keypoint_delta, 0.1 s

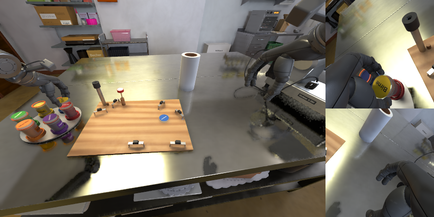R 275 167 286, 0 100 0, 0 0 100, 61, tips 15 9 124, 24 85 125, 6 84 125, -10 40 66, -21 39 59. L -437 292 404, 1 100 -1, 21 -1 -98, 46, tips 15 -16 124, 24 -76 125, 6 -78 126, -10 -42 56, -22 -41 51. Base. Head 0 30. Camera 416, 0 65 76, 100 0 0

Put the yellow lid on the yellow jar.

R500500500500499495500499504t500500500i500500500m500500500r500500500l500500500 L446505507499500516496499484t501483497i499508499m500510498r500500500l501500500 B500500500 E500499
